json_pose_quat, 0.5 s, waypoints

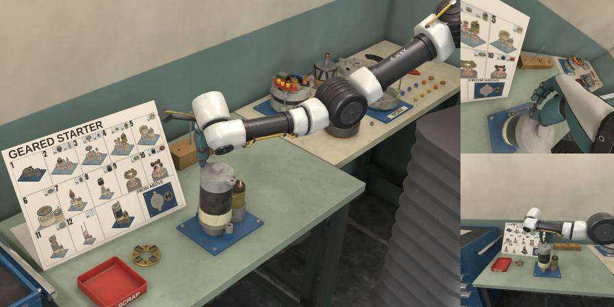R 554 -405 205, 0 1 -100, -48 -87 0, 16, tips 16 31 125, 24 61 125, 6 62 125, -10 40 66, -21 39 60. Base. Camera 1203 754 1107, -44 -70 -56, -86 50 5
{"arm": {"position": [0.554, -0.405, 0.205], "rotation": [0.003, -0.968, 0.250, 0.002], "gripper": 0.016, "thumb": [0.016, 0.031, 0.125], "index": [0.024, 0.061, 0.125], "middle": [0.006, 0.062, 0.125], "ring": [-0.010, 0.040, 0.066], "little": [-0.021, 0.039, 0.060]}, "base": [0.000, 0.000, 0.000]}

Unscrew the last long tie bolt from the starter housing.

{"arm": {"position": [0.554, -0.404, 0.205], "rotation": [0.001, -0.967, 0.256, 0.002], "gripper": 0.007, "thumb": [0.015, 0.037, 0.124], "index": [0.024, 0.057, 0.125], "middle": [0.006, 0.057, 0.125], "little": [-0.021, 0.040, 0.059]}}
